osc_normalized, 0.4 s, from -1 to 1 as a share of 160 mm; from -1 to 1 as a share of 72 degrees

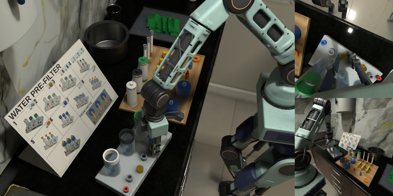R 460 227 61, 0 0 -100, -49 87 0, 34. Base. Camera 370 883 1082, 11 -65 -75, -98 -17 0

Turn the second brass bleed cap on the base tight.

[0.000, 0.000, 0.000, 0.000, 0.000, 0.000, 1.00, 0.000, 0.000, 0.000]
